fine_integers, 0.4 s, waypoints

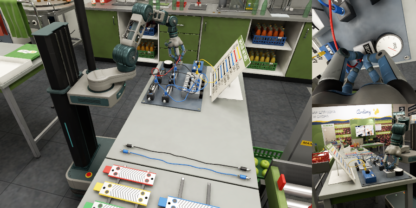R 479 434 923, 24 -12 -96, -24 95 -18, 9, tips 0 -19 156, 9 0 153, 0 9 152, -17 0 156. Base. Camera 572 -1043 1584, -14 80 -59, 99 17 -1
47926,43352,92298,-3866,28823,-2308,895,0,-1905,15585,851,0,15257,0,890,15250,-1708,0,15594,0,0,0

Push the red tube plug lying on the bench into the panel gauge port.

48010,43250,91087,-3911,28899,-2353,0,0,259,14326,-1431,0,13636,0,-1398,13624,1373,0,13521,-10,1,2
